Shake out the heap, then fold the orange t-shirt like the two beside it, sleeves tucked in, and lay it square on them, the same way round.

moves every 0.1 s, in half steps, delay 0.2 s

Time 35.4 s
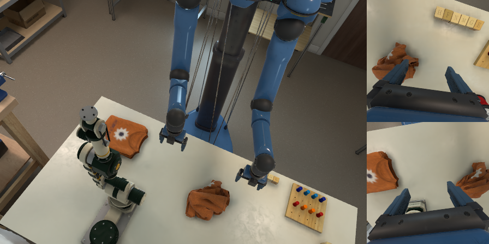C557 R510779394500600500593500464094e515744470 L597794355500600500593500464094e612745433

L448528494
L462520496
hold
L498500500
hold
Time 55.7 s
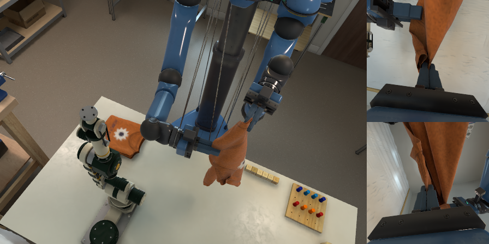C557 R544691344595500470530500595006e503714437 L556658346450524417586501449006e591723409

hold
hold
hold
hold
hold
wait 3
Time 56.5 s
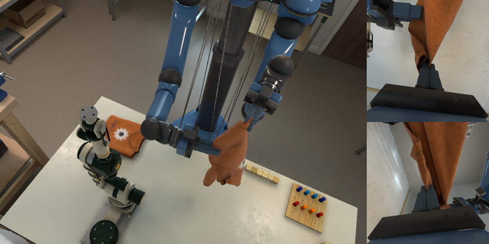C557 R544691344595500470530500595006e503714437 L556658347450524417586501449006e591723409

hold
hold
hold
hold
hold
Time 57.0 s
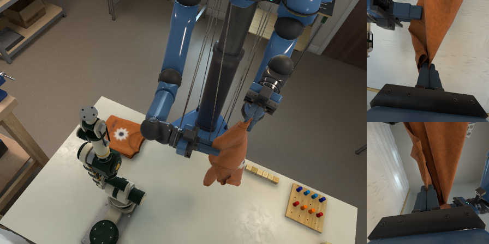C557 R544691344595500470530500595006e503714437 L556658347450524417586501449006e591723409

hold
hold
hold
hold
hold
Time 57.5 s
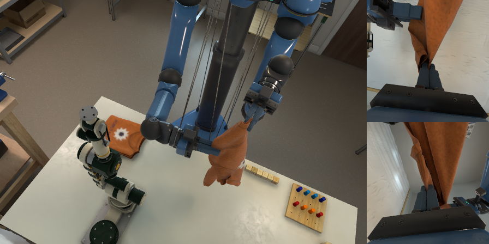C557 R544691344595500469531500595006e503714437 L556658347450524417586501449006e591723409

hold
hold
hold
hold
hold
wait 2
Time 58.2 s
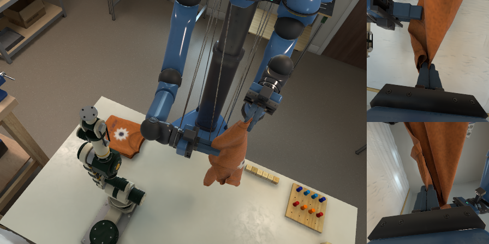C557 R544691344595500469531500595006e503714437 L556658347450524417586501449006e591723409

hold
hold
hold
hold
hold
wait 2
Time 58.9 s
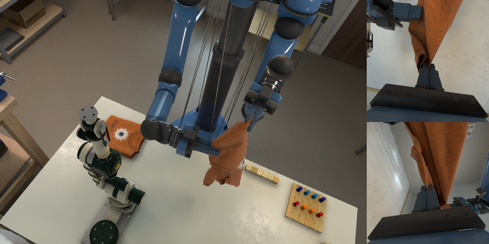C557 R544691344595500469531500595006e503714437 L556658347450524417586501449006e591723409

hold
hold
hold
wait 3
L500498500500500500540
L500498500500500500540
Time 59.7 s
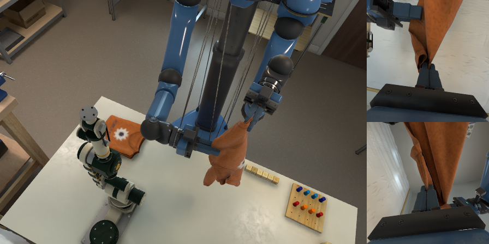C557 R544691344595500469531500595006e503714437 L556658347450524417586501449006e591723409

L500500502500500500540
L500500502498500500540
L500500500500500500538
hold
hold
hold
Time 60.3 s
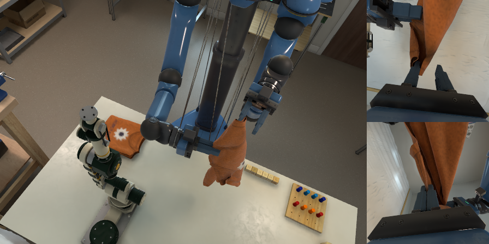C557 R544691344595500470530500595006e503714437 L556658347450524417586500449046e591723409

hold
hold
hold
hold
hold
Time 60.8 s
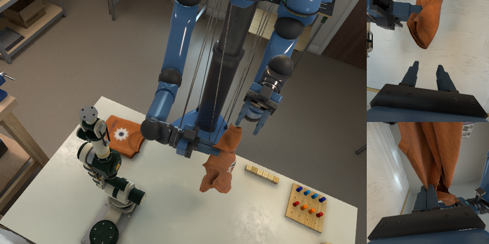C557 R544691344595500470530500595006e503714437 L556658346450524417586501449046e591723409

hold
hold
hold
hold
hold
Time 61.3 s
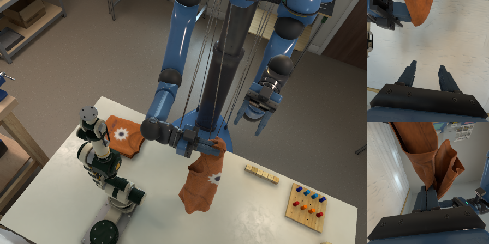C557 R544691344595500470530500595006e503714437 L556658346450524417586501449056e591723409

R496498504 L518500509498506500500
R490498508 L547502520498512500500
R485496511 L569504527500518500500
R485492513 L575508530500520498500
R487492511500502502500 L567512527504520502500
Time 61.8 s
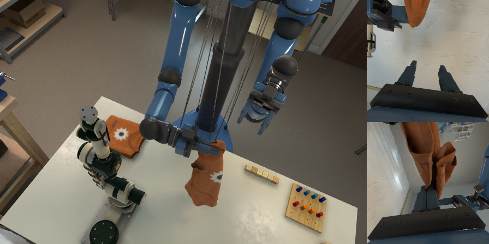C557 R543691345595500469531500595006e503715437 L561659348447523419584500445056e597724408

R491492512500504502500 L551516520512518507500
R492490510502508502500 L541522516518514511500
R490488510502510504500 L537526514523512515500
R491486512502510504500 L535532516525512517500
R495484514504512504500 L537540516527512517500
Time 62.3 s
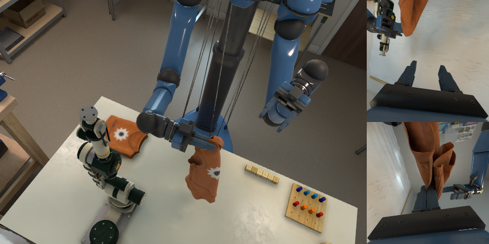C557 R540689347594501467533500594006e501718440 L576662354434526429574506433056e617726407

R497482514504512504500 L537548516529510519500
R497478514502512504500 L535554514529510519500
R497476516502512504500 L531562511527512519500
R497474518504512506500 L527568511527512517500
R497474518504512506500 L525574511527512517500
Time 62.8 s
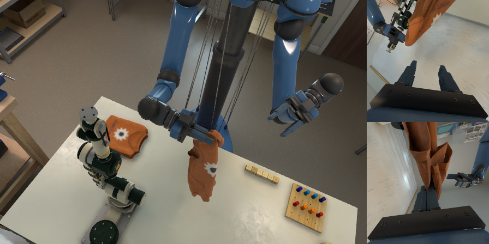C557 R538684351589507456544499590006e501722443 L587675359422530446562539432056e629733416

R499472518502512504500 L523578511527512517500
R501470518502512504500 L522582511527512517500
R503468518504512504500 L518586509527510517500
R503466518504510504500 L514588509527510517500
R503466518502510504500 L512590507525510515500
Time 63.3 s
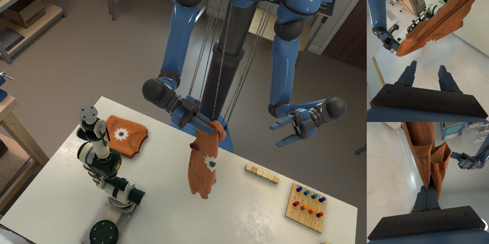C557 R538677356583513445555499583006e502724445 L594696361411527463545565439056e632743431

R503466518502510504500 L510592506525510515500
R505466518502510504500 L508592506523510515500
R505466520502510504500 L504590506521508513500
R505466520502508504500 L502588504522508511500
R503474514502506504500 L502566502516506509500
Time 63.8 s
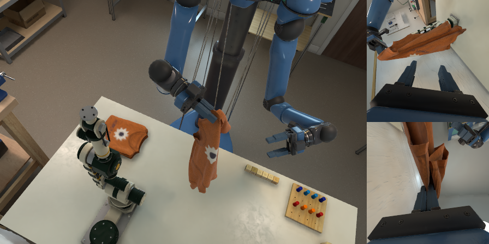C557 R539668360576518437564500577006e504722443 L597721363404519477528584454056e629748442

R502488506 L500530502
L500506502502500500500
hold
hold
hold
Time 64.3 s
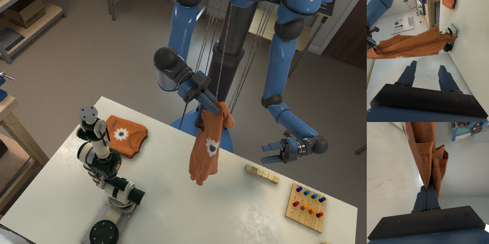C557 R540663363573520434567500574006e504720441 L598735364402514483520591463056e628749446

hold
hold
hold
hold
hold
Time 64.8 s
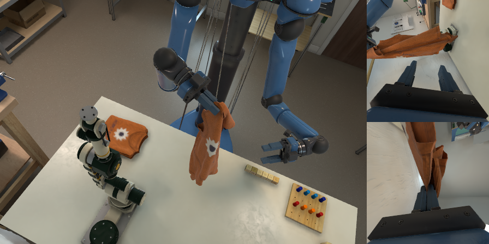C557 R539663363573520434567500574006e504720441 L598735364402515483520591463056e628749446

hold
hold
L500500500
hold
hold
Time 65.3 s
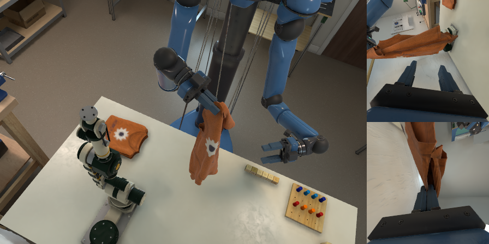C557 R540663363573520434567500574006e504720441 L598735364402515483520591463056e628749445

hold
hold
hold
hold
hold
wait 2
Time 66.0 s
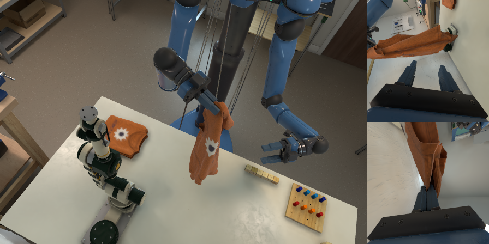C557 R540663363573521434567500574006e504720441 L598735364402515483520591463056e628749445

hold
hold
R502500500500502500500
R500498500
hold
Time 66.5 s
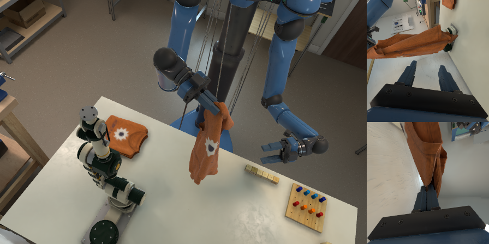C557 R540663363573520434567500574006e504720441 L598735364402515483520591463056e628749445

hold
hold
hold
hold
hold
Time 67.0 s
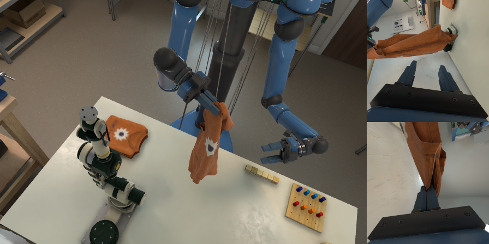C557 R539663363572521434567500574006e504720441 L598735364402515483520591463056e628749445

hold
hold
hold
hold
hold
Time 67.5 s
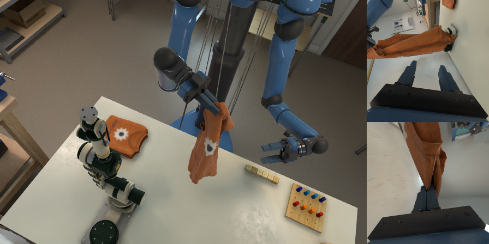C557 R539663363572521434567500574006e504720441 L598735364402515483520591463056e628749445

hold
hold
hold
hold
hold
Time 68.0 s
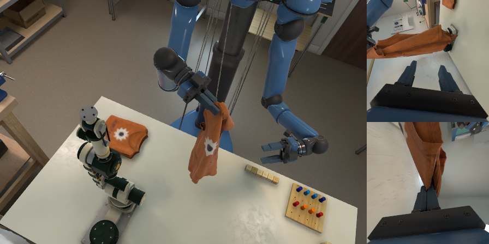C557 R539663363572521434567500574006e504720441 L598735364402515483520591463056e628749445

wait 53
L492506502490504502481
L482512501480506505500
L476516501478508507500
L476516501476508507500
L476518501474508507500
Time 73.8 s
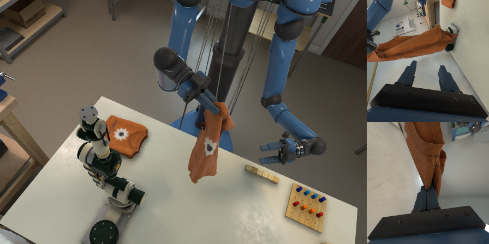C557 R539663363572521434567500574006e504720441 L596736364402512485517588456056e628750446

L476520501474508507500
L474518501472508509500
L472518503472510509500
L472520503470510507500
L472522503470510507500
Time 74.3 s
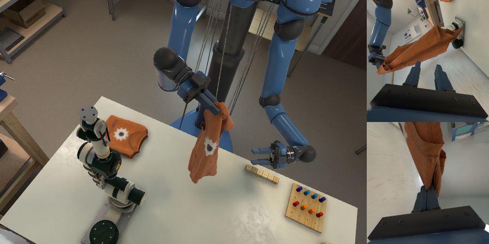C557 R539663363572521434567500574006e504720441 L589742364400501491507575434037e626750446

L472524503470510509500
L472522503470510509500
L472522503470510509500
L472522503470510509500
L472522503470510507500
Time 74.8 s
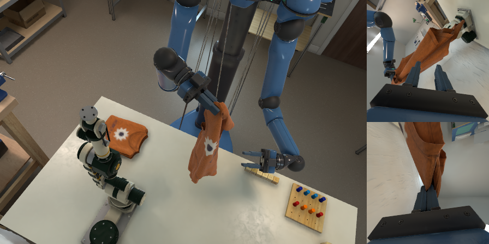C557 R539663363572521434567500574006e504720441 L581748365400492502494552415037e624748442

L474522503470508507500
L474522505472508507500
L476520503474510507500
L476520503474510507500
L478518503476508507500
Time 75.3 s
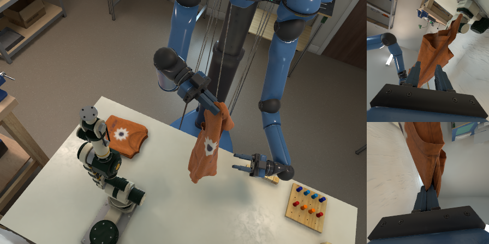C557 R539663363572521434567500574006e504720441 L573754365402487514483525405037e622746435

L480518503478506505500
L482516503480506505500
L488508501486504503500
hold
hold
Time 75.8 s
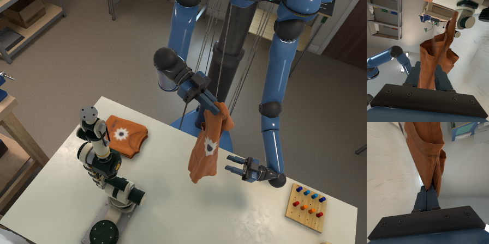C557 R539663363572521434567500574006e504720441 L567759366404485525475502403037e620742427

hold
hold
R502496502500494500500 L500498502500502500493
R504492502500490500500 L498494506
R504490502500488500500 L498490508502502502500
R504490504500486500500 L498490508502502502500
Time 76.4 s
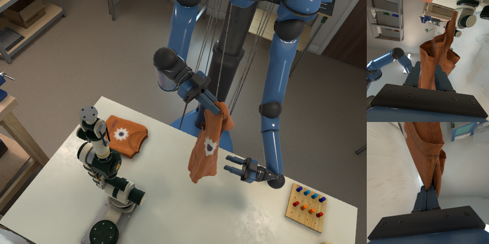C557 R540663363574521435566500575006e504720441 L567759366405485526474500404037e620741426

R504490504500486500500 L498490508500502502500
R504490504500486500500 L498490508500502502500
R506490504500484500500 L498490508500504502500
R506490504500484500500 L498490510
R506488504498484500500 L496488510502502502500
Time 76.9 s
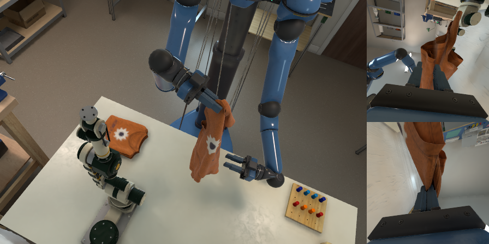C557 R541660364581521445556500583006e502715438 L566757368405484528472500404030e619742428

R506488506500482500500 L496488510502502502500
R504488506500482500500 L498488508500504502500
R504488504500484500500 L498488510
R506488504500482500500 L496488510502502502500
R506488504500482500500 L496488510502502502500
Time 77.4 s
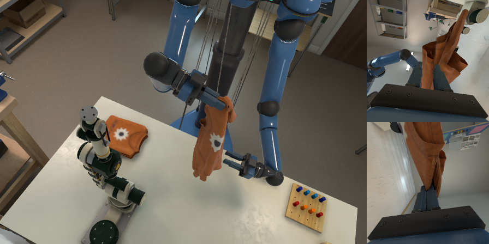C557 R542658365588521458543500590006e500710435 L565754370406482530469500405030e619743430

R504488504500482500500 L498488508500504502500
R504488506500482500500 L498488508500504502500
R504488506500484498500 L498488510
R504490504500484500500 L497488512502502502500
R504488506500482500500 L498488510502504504500
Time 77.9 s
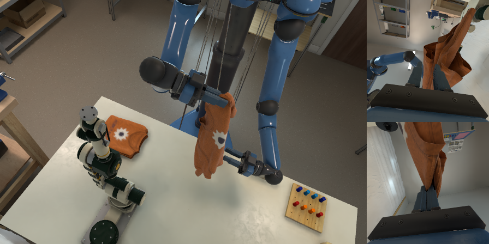C557 R543654366595521475525500597006e499703431 L564751373408480533466500406030e618744431

R504488506500482500500 L498490510
R504488504500484500500 L498488508500502502500
R504490504500484500500 L498488508500504502500
R504490506500486500500 L498490508
R504488506500486500500 L496490508500502502500
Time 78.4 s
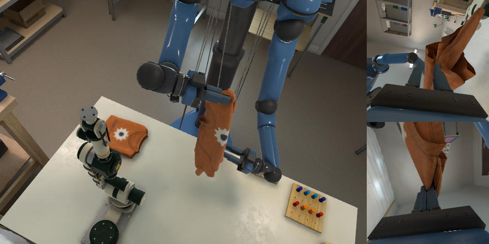C557 R544651367597520491510500600006e499696428 L563748375409478535464500407030e618745433

R502488506500486500500 L496490510502502502500
R502490504500486500500 L498490508
R502492504500486500500 L500490508500502502500
R502492504500488500500 L500492506
R502494502 L500496504500502500500
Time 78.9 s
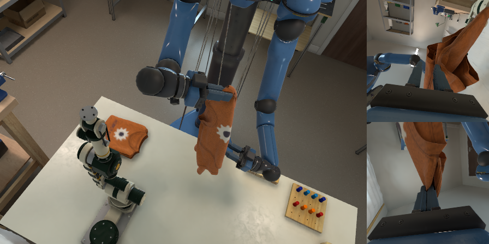C557 R545649368598520504496500600006e500689425 L562745377410477537462501407030e617746435

hold
hold
hold
hold
hold
hold
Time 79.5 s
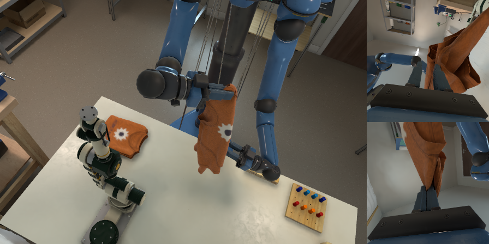C557 R545648369597521509490500600006e500686424 L562744378411476538461500408030e617746435

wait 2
R500500502 L498512508500500500509
L497524516
L495530520500500502500
L491528520
L487522517
L483514515
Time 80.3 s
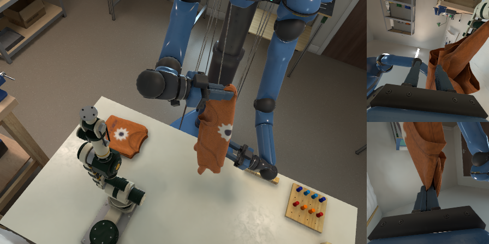C557 R545648369597521509490500600006e500686425 L561750381411476538461500408039e617747437

L475508515
L469502515
L465498512
L465496512
L474496507
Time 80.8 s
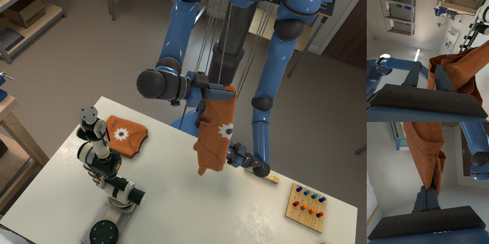C557 R545648369597521509490500600006e500686425 L555752385411476538461500408039e615748440

L482496499
L485494487
L487494477
L493494484
hold
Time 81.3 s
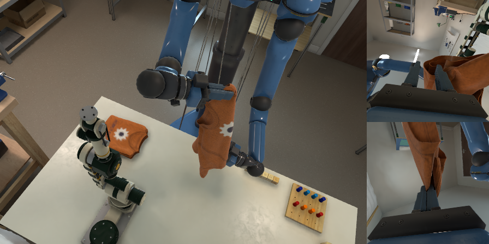C557 R545648369597521509490500600006e500686425 L548751384411475538461500408039e613748440

L500500500
hold
hold
hold
hold
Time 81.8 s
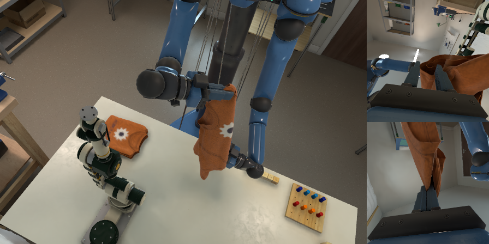C557 R545648369597521509490500600006e500686425 L548751383411476538461500408039e613747437

hold
hold
hold
hold
hold
hold
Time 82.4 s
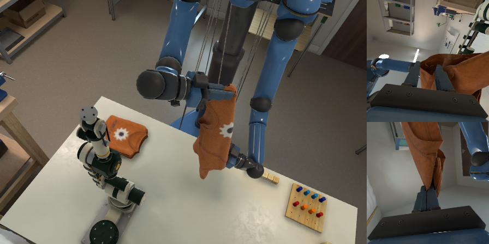C557 R545648369597520510490500599006e500686424 L548751383411476538461500408039e613747437

hold
hold
hold
hold
hold
hold
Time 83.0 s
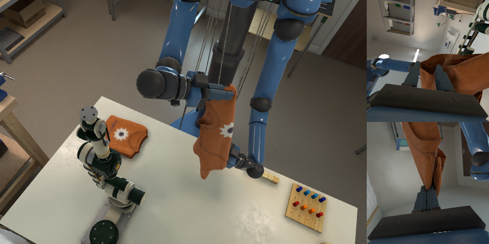C557 R545648369597521509490500600006e500686425 L548751383411476538461500408039e613747437

hold
hold
R500498502500498500500
hold
R500500500
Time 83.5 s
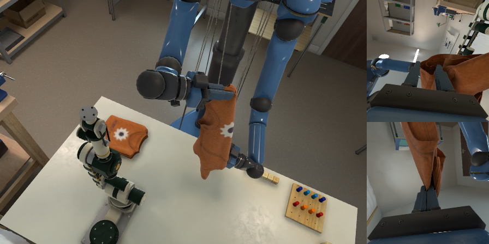C557 R545648369597521510490500599006e500686424 L548751383411476538461500408039e613747437

hold
hold
hold
hold
hold
hold
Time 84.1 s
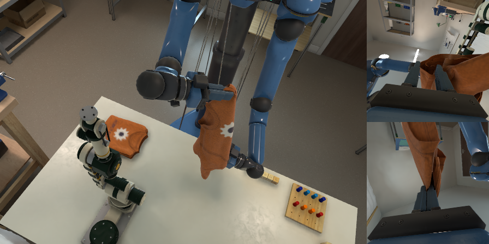C557 R545648369597521510490500599006e500686424 L548751383411476538461500408039e613747437

hold
hold
hold
hold
hold
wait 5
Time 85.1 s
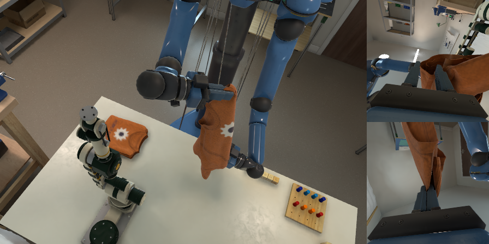C557 R545648369597521510490500599006e500685424 L548751383411476538461500408039e613747437

hold
hold
hold
hold
hold
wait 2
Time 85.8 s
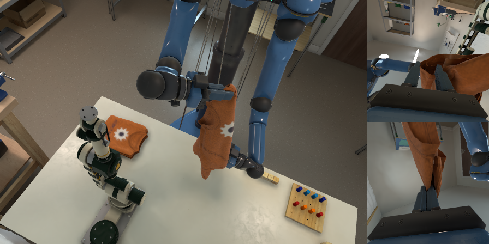C557 R545648369597521510490500599006e500685424 L548751383411476538461500408039e613747437

hold
hold
hold
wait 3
R500498500
R500498498498502500500
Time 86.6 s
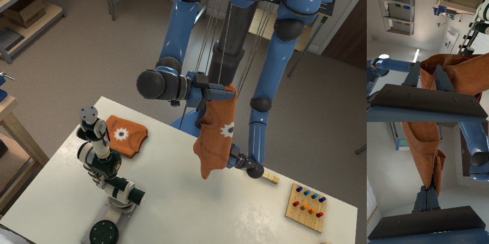C557 R545648369597521510490500599006e500686424 L548751383411476538461500408039e613747437

R500500500
hold
hold
hold
hold
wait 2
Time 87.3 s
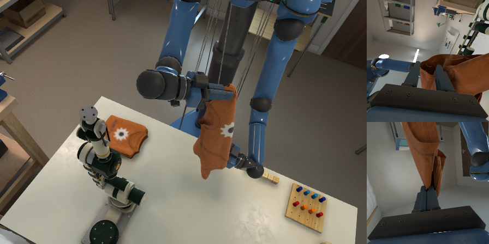C557 R545648369597521510490500599006e500686424 L548751383411476538461500408039e613747437

hold
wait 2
L504500508
L507500514
L509502518
L509502518
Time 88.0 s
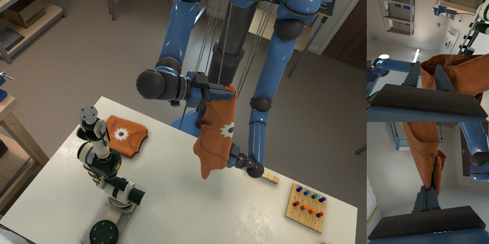C557 R545648369597521510490500599006e500686424 L548751384411476538461500408039e613747438

L509502518
L509502518
L509502518
L507502516
hold
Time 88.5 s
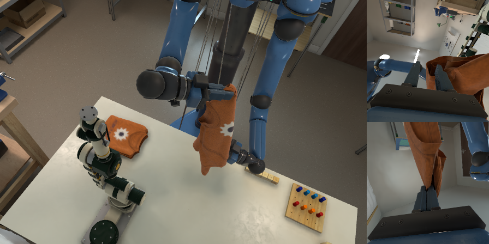C557 R545648369597521510490500599006e500686424 L551752389411476538461500408039e614749443

hold
hold
hold
hold
hold
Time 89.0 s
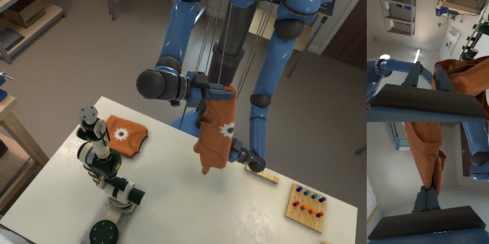C557 R545648369597521510490500599006e500686424 L551752390411476538461500408039e615750445

hold
hold
hold
hold
hold
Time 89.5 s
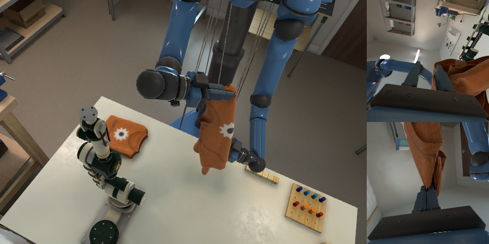C557 R545648369597521510490500599006e500686424 L551752390411476538461500408039e615750445

hold
hold
hold
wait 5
L490500506500498500506
L480500507
